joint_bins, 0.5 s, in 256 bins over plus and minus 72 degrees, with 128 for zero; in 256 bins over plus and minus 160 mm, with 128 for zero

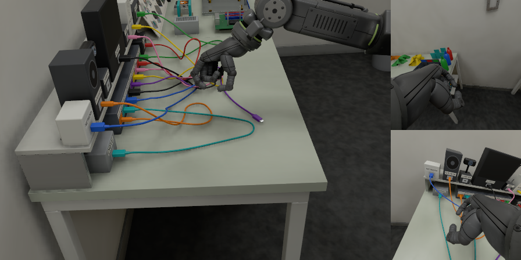R joints -27 17 48 116 41 -63 26, 322 -507 918, 33 27 -90, 64 -77 0, 14, tips 14 21 90, 14 58 91, 5 36 62, -9 34 55, -18 33 50. L joints 132 13 146 127 -70 -59 -120, 419 304 1042, 4 -50 -87, -100 -8 0, 4, tips 15 -27 91, 15 -51 92, 6 -36 62, -8 -34 56, -18 -33 50. Torso joints 822. Base. Camera 630 117 1317, -32 -75 -58, -90 43 -6

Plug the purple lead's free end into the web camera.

118 148 133 82 197 115 39 44 128 128 128 128 128 128 128 128 128 128 128 128 128 128 128 128 128 128 128 128 128 128 12 128 128 128 128 128 128 128 128 128 128 128 128 128 128 128 128 128 128 128
